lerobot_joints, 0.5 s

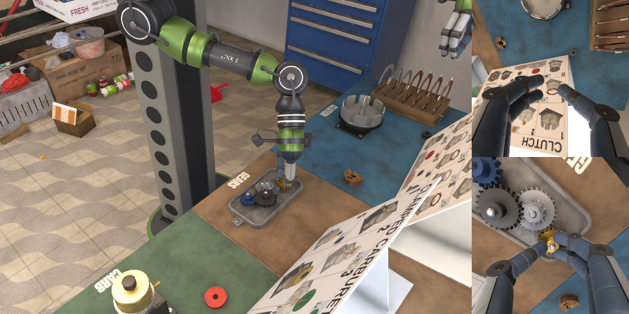R joints -11 -15 94 -39 -69 -99, 383 -227 39, -1 2 -100, -51 86 3, 6, tips 0 -12 145, 12 12 146, -12 11 146. L joints -7 24 86 -21 -94 -112, 635 156 263, 1 -29 -96, 45 86 -26, 18, tips 0 18 145, 12 -17 146, -12 -17 146. Torso joints 814. Base. Camera 597 -831 656, -38 65 -66, 87 50 -1
{"right_j1.pos": -10.6, "right_j2.pos": -14.6, "right_j3.pos": 94.1, "right_j4.pos": -38.8, "right_j5.pos": -69.1, "right_j6.pos": -99.1, "right_grip.pos": 5, "right_thumb_x.pos": 0.0, "right_thumb_y.pos": -11.9, "right_thumb_z.pos": 144.6, "right_index_x.pos": 11.5, "right_index_y.pos": 12.0, "right_index_z.pos": 146.1, "right_middle_x.pos": -11.5, "right_middle_y.pos": 11.2, "right_middle_z.pos": 145.9, "left_j1.pos": -6.6, "left_j2.pos": 24.4, "left_j3.pos": 86.3, "left_j4.pos": -20.9, "left_j5.pos": -94.5, "left_j6.pos": -111.9, "left_grip.pos": 14, "left_thumb_x.pos": 0.0, "left_thumb_y.pos": 18.2, "left_thumb_z.pos": 145.3, "left_index_x.pos": 11.5, "left_index_y.pos": -16.7, "left_index_z.pos": 146.3, "left_middle_x.pos": -11.5, "left_middle_y.pos": -16.7, "left_middle_z.pos": 146.3, "t1.pos": 814.5, "forward.pos": 0.0, "left.pos": 0.0, "turn_left.pos": 0.0}

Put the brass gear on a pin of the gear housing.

{"right_j1.pos": -10.6, "right_j2.pos": -14.5, "right_j3.pos": 93.3, "right_j4.pos": -38.9, "right_j5.pos": -68.6, "right_j6.pos": -98.7, "right_grip.pos": 0, "right_thumb_x.pos": 0.0, "right_thumb_y.pos": -3.0, "right_thumb_z.pos": 140.8, "right_index_x.pos": 11.5, "right_index_y.pos": 5.5, "right_index_z.pos": 142.9, "right_middle_x.pos": -11.5, "right_middle_y.pos": 2.7, "right_middle_z.pos": 142.3, "left_j1.pos": -6.6, "left_j2.pos": 24.4, "left_j3.pos": 86.3, "left_j4.pos": -20.9, "left_j5.pos": -94.5, "left_j6.pos": -111.9, "left_grip.pos": 14, "left_thumb_x.pos": 0.0, "left_thumb_y.pos": 17.7, "left_thumb_z.pos": 145.4, "left_index_x.pos": 11.5, "left_index_y.pos": -16.6, "left_index_z.pos": 146.5, "left_middle_x.pos": -11.5, "left_middle_y.pos": -16.6, "left_middle_z.pos": 146.5, "t1.pos": 814.5, "forward.pos": -0.1, "left.pos": -0.1, "turn_left.pos": 0.0}
